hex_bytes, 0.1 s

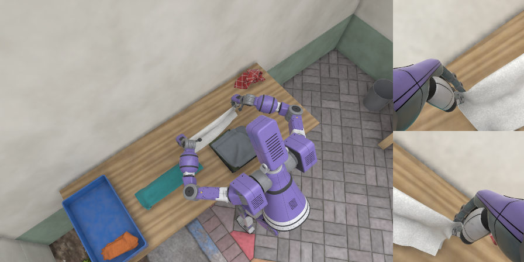R 191 1871 1082, 0 100 0, -62 0 78, 0, tips 16 43 122, 23 58 126, 5 56 125, -13 50 122. L -172 1872 796, 0 100 0, 59 0 -81, 0, tips 16 -46 122, 24 -60 126, 4 -55 125, -13 -50 122. Base. Camera 1983, -4 90 43, 100 5 0

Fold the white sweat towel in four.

7FA864854800800800FFF80080080080080080080080080080080080080379C854800800800FFB800800800800800800800800800800800800800800800
